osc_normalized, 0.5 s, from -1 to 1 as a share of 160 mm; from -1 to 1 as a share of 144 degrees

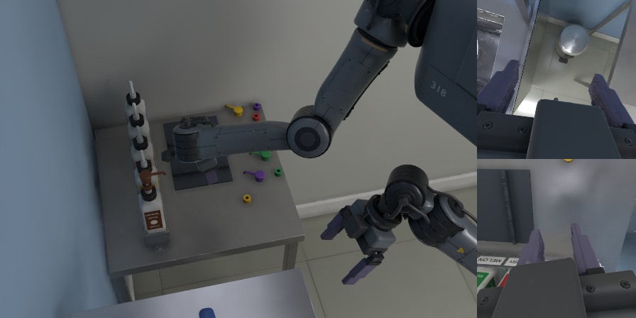R 340 -500 916, -17 -4 -98, 20 98 -8, 38. L 350 -3 1185, 47 -15 -87, -30 -96 0, 94. Base. Camera 864 371 2243, -36 -51 -78, -81 58 0

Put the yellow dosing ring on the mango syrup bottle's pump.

[-0.455, 0.295, -0.523, 0.027, 0.051, 0.154, 0.20, 0.000, 0.000, 0.000, 0.000, 0.000, 0.000, -1.00, 0.000, 0.000, 0.000]
